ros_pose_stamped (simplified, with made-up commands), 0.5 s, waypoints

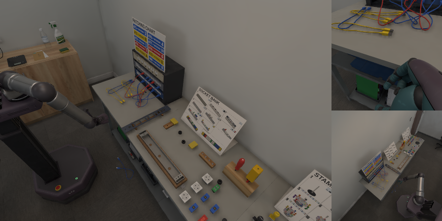R 445 -153 798, -10 58 -81, 99 17 0, 18, tips 15 23 124, 15 68 125, 6 44 74, -10 40 66, -22 39 59. Base. Camera 324 -1207 1842, 41 58 -70, 83 -56 2
pose: {position: {x: 0.4455, y: -0.1529, z: 0.7979}, orientation: {x: -0.613, y: -0.727, z: -0.199, w: 0.237}}
gripper: {position: 0.0184}
thumb: {thumb_x: 0.0150, thumb_y: 0.0227, thumb_z: 0.1242}
index: {index_x: 0.0153, index_y: 0.0684, index_z: 0.1253}
middle: {middle_x: 0.0063, middle_y: 0.0439, middle_z: 0.0738}
ring: {ring_x: -0.0095, ring_y: 0.0401, ring_z: 0.0655}
little: {little_x: -0.0217, little_y: 0.0391, little_z: 0.0593}
base: {forward: 0.0000, left: 0.0000, turn_left: 0.000}

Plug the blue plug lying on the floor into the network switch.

pose: {position: {x: 0.4453, y: -0.1448, z: 0.7915}, orientation: {x: -0.610, y: -0.726, z: -0.204, w: 0.243}}
gripper: {position: 0.0104}
thumb: {thumb_x: 0.0152, thumb_y: 0.0270, thumb_z: 0.1236}
index: {index_x: 0.0159, index_y: 0.0640, index_z: 0.1245}
middle: {middle_x: 0.0060, middle_y: 0.0442, middle_z: 0.0732}
ring: {ring_x: -0.0103, ring_y: 0.0406, ring_z: 0.0657}
little: {little_x: -0.0215, little_y: 0.0390, little_z: 0.0593}
base: {forward: -0.0001, left: 0.0000, turn_left: 0.000}
